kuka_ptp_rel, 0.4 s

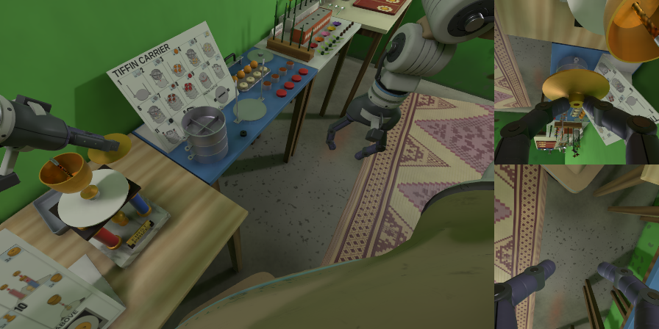R joints 133 77 -124 134 -84 10 107, 270 -403 221, 6 7 -100, 79 61 9, 45, tips 0 -31 146, 0 31 147. L joints 117 27 -101 111 -54 0 39, 445 61 324, 37 -43 -83, 77 64 0, 12, tips 0 15 146, 0 -14 146. Torso joints 515. Base. Camera 84 -37 624, 52 -28 -81, -48 -88 0

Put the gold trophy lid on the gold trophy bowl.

R: PTP_REL {A1 -0.01, A2 0.14, A3 -0.05, A4 -0.16, A5 -0.03, A6 -0.04, A7 -0.28}
R: GRIP(45.1)
L: PTP_REL {A1 5.15, A2 12.10, A3 1.42, A4 0.32, A5 -4.29, A6 9.67, A7 -8.51}
L: GRIP(0.0)
L: SET_thumb({thumb_x 0.0, thumb_y 1.5, thumb_z 0.2})
